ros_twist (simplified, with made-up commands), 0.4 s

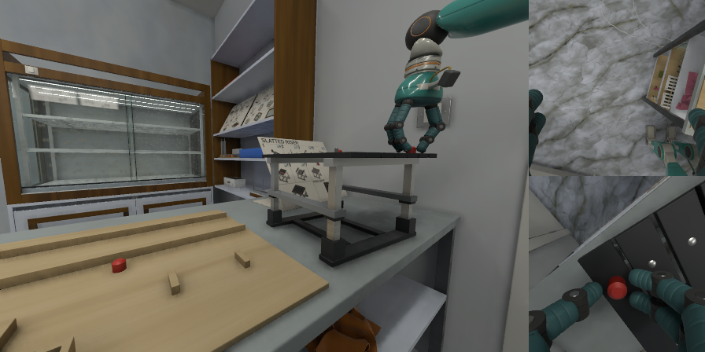R 224 -602 212, 4 1 -100, 73 69 4, 24, tips 0 -22 145, 12 19 146, -12 19 147. L 510 464 355, 26 0 -97, -1 -100 0, 126, tips 0 75 145, 12 -74 147, -12 -74 147. Base. Head -46 6. Camera 169 -66 185, 69 -71 -10, -72 -70 0

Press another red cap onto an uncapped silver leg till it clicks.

right_twist: {linear: {x: 0.000, y: 0.001, z: 0.038}, angular: {x: 0.00, y: 0.00, z: 0.00}}
right_gripper: {position: 0.026}
right_thumb: {thumb_x: 0.000, thumb_y: -0.001, thumb_z: 0.003}
right_index: {index_x: 0.000, index_y: 0.001, index_z: 0.002}
right_middle: {middle_x: 0.000, middle_y: 0.000, middle_z: 0.000}
left_twist: {linear: {x: 0.000, y: 0.000, z: 0.000}, angular: {x: 0.00, y: 0.00, z: 0.00}}
left_gripper: {position: 0.126}
left_thumb: {thumb_x: 0.000, thumb_y: 0.000, thumb_z: 0.000}
left_index: {index_x: 0.000, index_y: 0.000, index_z: 0.000}
left_middle: {middle_x: 0.000, middle_y: 0.000, middle_z: 0.000}
cmd_vel: {linear: {x: 0.000, y: 0.000}, angular: {z: 0.000}}
head: {pan: 0.00, tilt: 0.00}
